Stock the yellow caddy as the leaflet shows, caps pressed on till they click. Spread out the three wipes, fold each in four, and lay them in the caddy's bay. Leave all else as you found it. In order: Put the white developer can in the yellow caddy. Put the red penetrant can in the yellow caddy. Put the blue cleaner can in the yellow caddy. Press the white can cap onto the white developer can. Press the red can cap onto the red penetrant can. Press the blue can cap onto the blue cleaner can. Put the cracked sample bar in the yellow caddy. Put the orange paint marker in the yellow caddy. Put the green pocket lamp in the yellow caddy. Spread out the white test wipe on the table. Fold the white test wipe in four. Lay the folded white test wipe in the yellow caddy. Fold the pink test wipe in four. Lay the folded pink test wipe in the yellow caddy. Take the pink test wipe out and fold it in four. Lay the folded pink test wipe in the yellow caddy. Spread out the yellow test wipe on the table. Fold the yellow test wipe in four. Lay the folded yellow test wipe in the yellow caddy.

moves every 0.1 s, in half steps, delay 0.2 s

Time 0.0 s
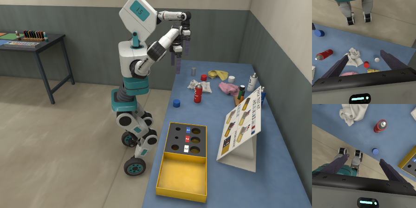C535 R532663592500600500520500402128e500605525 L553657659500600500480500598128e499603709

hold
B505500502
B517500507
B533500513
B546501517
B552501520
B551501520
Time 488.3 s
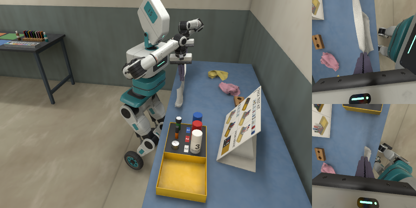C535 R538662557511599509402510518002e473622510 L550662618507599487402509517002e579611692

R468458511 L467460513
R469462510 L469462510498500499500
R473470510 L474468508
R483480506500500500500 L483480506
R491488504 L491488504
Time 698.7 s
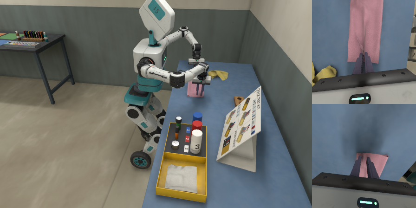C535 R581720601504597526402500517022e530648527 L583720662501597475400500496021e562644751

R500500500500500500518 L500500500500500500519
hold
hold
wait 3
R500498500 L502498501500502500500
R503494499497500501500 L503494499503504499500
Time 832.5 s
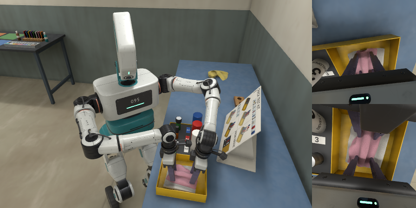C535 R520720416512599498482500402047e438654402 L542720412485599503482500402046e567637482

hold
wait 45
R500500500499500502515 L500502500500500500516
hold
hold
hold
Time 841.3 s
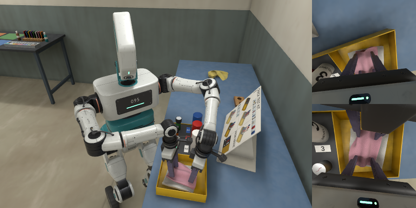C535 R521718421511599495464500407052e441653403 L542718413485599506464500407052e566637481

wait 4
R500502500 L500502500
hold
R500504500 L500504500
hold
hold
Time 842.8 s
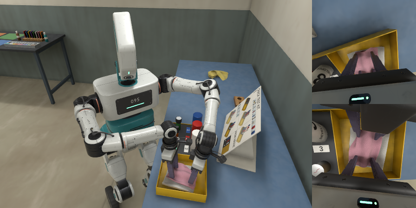C535 R521720421512599496464500407045e441653403 L542720413485599506464500407052e566638481

R499500497 L500500500500500500490
L500500500500500500490
L500500500500500500503
R500500500500500500490 L500502500500500500490
R500500500500500500490 L500502500500500500490
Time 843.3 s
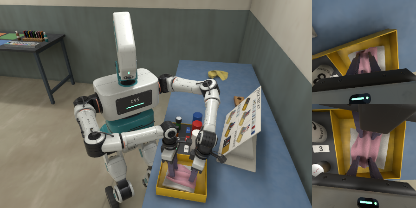C535 R521720421512599496464500407035e441653403 L542719413485599506464500407032e566638481

R500500500499500502490 L500500500500500500490
R500502500499500502490 L500500500500500500490
R500502500500500500490 L500500500500500500494
hold
hold
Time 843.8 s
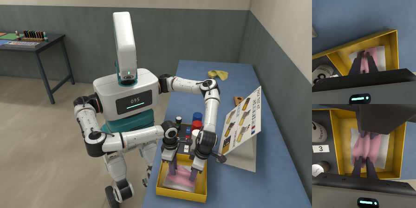C535 R521720421511599495464500407015e441653403 L542720413485599506464500407023e567638481

L501500498500500500490
hold
hold
R500500500500500500493 L500502500500500500492
R500500500500500500493 L500502500500500500492
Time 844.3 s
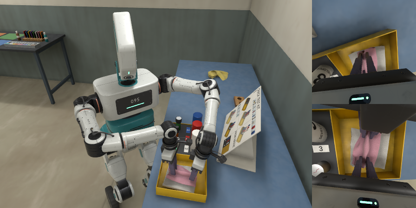C535 R521720421511599496464500407015e441653403 L542719413485599506464500407015e566638481

R500500500500500500493
R500502500500500500494
hold
hold
hold
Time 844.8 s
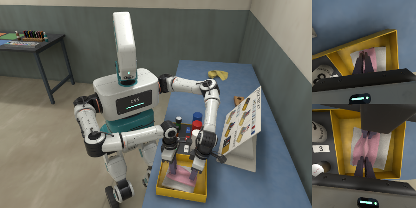C535 R521719421512599495464500407005e441653403 L542719413485599506464500407007e566638481

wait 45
R500498500 L500498500
R500496500 L500496500
R500492500 L500492500
R500488500 L500486500
R501484498 L500482500
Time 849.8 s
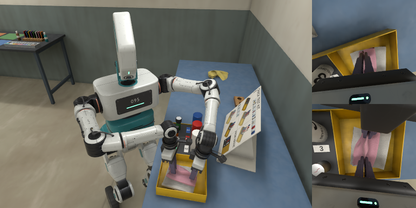C535 R521719421511599496464500407004e441653403 L542719413485599506464500407006e566637481

R501480498 L500482500
R500478500500498500500 L500480500500498500500
R500474500 L500476500500496500500
R501472498500496500500 L499472502500496500500
R501470498500494500500 L501468503500496500500
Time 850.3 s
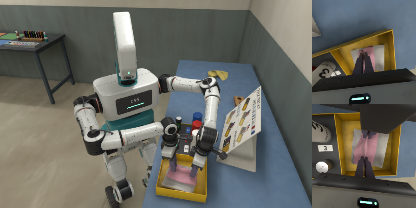C535 R521714421512599496465500406004e441651404 L542714413485599506465500406006e566636482

R498468499500494500500 L501468503500496500500
R498468499500496500500 L502470501500494500500
R499474497500496500500 L502472501
R501478498 L499478502500496500500
R500484500500498500500 L499484502
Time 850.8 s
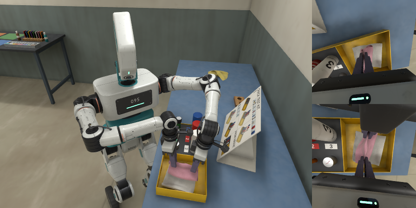C535 R521705420512599496469500405004e440646404 L542705413485599505469500405006e566631484

R500492500 L500490500
hold
hold
R500500500
hold
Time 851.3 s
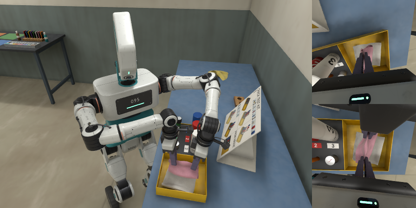C535 R521702420512599496470500405004e440645404 L542702413485599504470500404006e566630484

R500498500 L500500500
R497492501 L498492499500502500500
R496482500500502500500 L495482497500504500500
R493470500500506500500 L490470497500506500500
R491460499500510500500 L487460495500508500500
R488452500500512500500 L486452492500510500500
R487450499500512500500e493466505 L484448491500512500500e472478488
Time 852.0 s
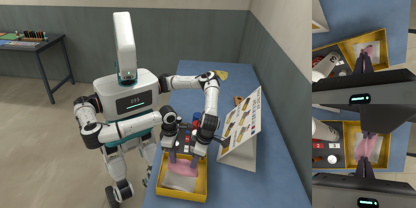C535 R519696420512599496466500406004e439642404 L540696412485599505466500406006e564628483

R486452501500512500500 L482452492500514500500
R485454503500516500500 L479454492500516500500
R485456503501518503500 L475458492500518500500
R484458504502520501500 L472460493500520500500
R483460506500522500500 L472460493500522500500
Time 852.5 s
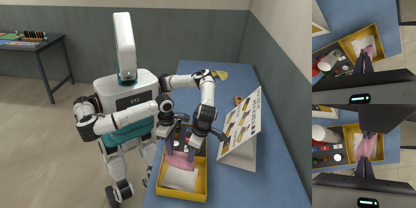C535 R516684420511599494455500411004e437635405 L536684410486599507455500411006e558624480

R481462505500522500500 L472462493500522500500
R483462506500522500500 L470462492500522500500
R483462506500522500500 L471462490500522500500
R481462505500522500500e488462512 L470462492500522500500
R482462503500522500500e484454516 L470462492500520500500
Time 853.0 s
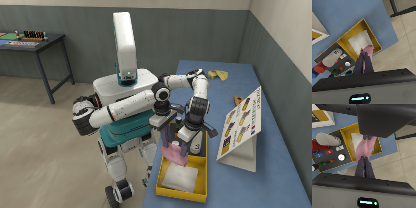C535 R510672422510599492436500423004e435627407 L527672408488599510436500424006e547621474

R482462503500522500500e485460517 L470462492500522500500
R484462504500522500500e487462518 L473462491500522500500
R484464504500520500500e486460520 L475466492500520500500
R486470504500516500500e488468516 L478472494501516498500
R491480504502510501500 L484482495501512498500e444496488
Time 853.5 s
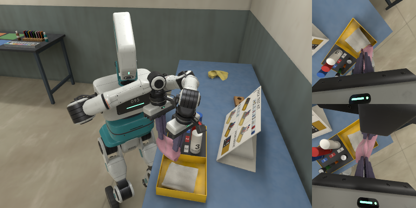C535 R505662423508599490421500438004e430616412 L519662406490599512421500438006e532620468

R495488501502506501500 L490490497500508500500e460490497
R497496501500504500500 L497492498e478496501
hold
hold
hold
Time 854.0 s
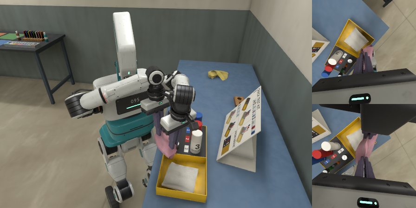C535 R504659424507599490418500443004e429613413 L517659405491599513418500443006e523619466

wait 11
B500500504
B500500511
B500500519
B500500526
R502498501 L502500501 B500500533
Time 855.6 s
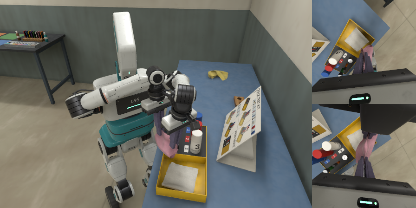C535 R506659425507599490419500441004e432613413 L519659406491599513419500441006e525619469

B500500540
R502500501 B500500546
L502500501 B500500552
L502500501 B500500558
B500500563
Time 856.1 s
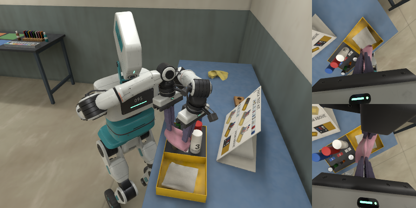C535 R519659433509599492429500430004e449613411 L534659417489599511429500430006e531619481

B500500568
B500500572
B500500575
B500500577
B500500580
